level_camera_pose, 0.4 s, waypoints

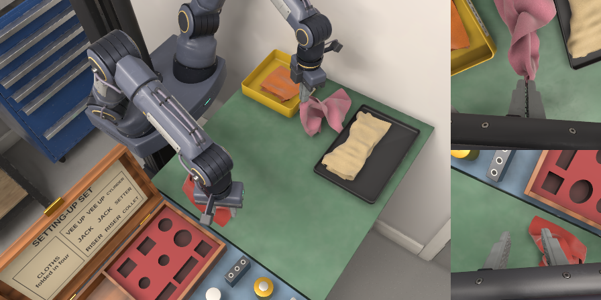R -102 929 435, 0 100 0, -99 0 15, 42. L 133 911 777, -6 100 -8, 40 -5 -92, 2. Camera 1091, -9 83 55, 99 10 0
R475732359500600500401500515042 L533728444494600492540495408002

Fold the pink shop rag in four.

L529712438492599487518489402000
